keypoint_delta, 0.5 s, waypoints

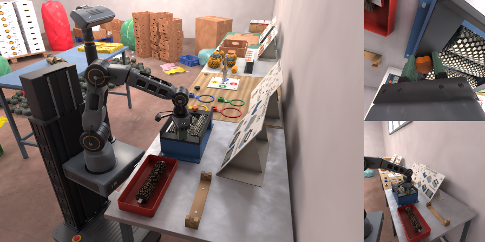R -9 643 978, 0 100 0, -31 0 95, 34. Base. Camera 757, 0 51 86, 100 1 0

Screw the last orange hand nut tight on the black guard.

R500500501468500535528501463 B500500501
